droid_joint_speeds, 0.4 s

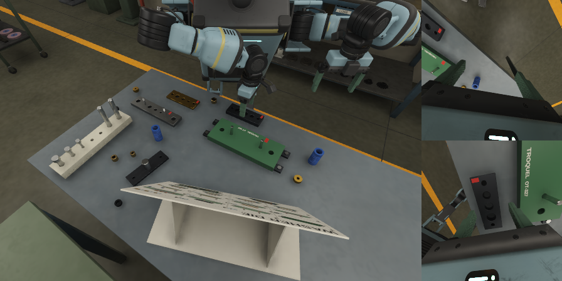R joints 143 4 -107 113 -73 68 39, 349 40 61, 1 0 -100, 89 -45 1, 72. L joints 137 67 -81 124 -70 107 -120, 386 308 192, 1 0 -100, 0 100 0, 110. Torso joints 377. Base. Camera 974 -64 650, -61 -4 -79, -5 100 -2

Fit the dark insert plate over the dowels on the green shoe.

[-0.01, -0.03, -0.04, 0.06, -0.04, -0.04, 0.18, 0.35, 0.00, 0.00, 0.00, 0.00, 0.00, 0.00, 0.00, 0.00, 0.000, 0.000, 0.000, 0.000]
